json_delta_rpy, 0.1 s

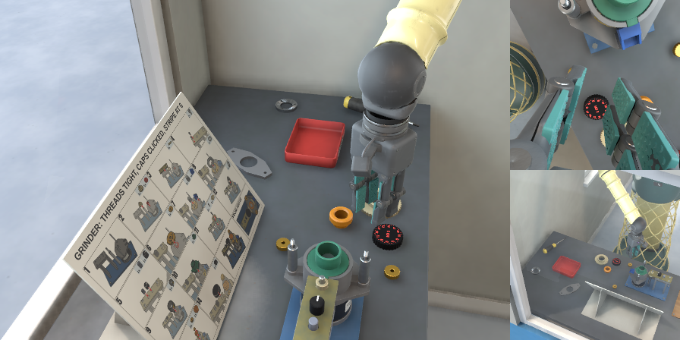R 747 -55 179, 0 -1 -100, 70 -71 0, 30. Base. Camera 844 585 760, 11 -77 -63, -99 -10 -5

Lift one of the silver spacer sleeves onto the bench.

{"arm": {"position": {"x": 3.7, "y": 19.6, "z": 2.2}, "rotation": {"roll": 0.0, "pitch": 0.0, "yaw": -1.7}}}
